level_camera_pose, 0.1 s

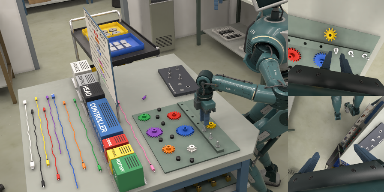R 381 635 1999, 0 100 0, -39 0 -92, 110. L 191 909 1247, 0 100 0, 31 0 -95, 26. Base. Camera 986, -4 52 85, 100 8 0
R595659750500600500461500408110 L548727562500600500531500405026 B500500500

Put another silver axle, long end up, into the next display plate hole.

L548728562500600500531500405026
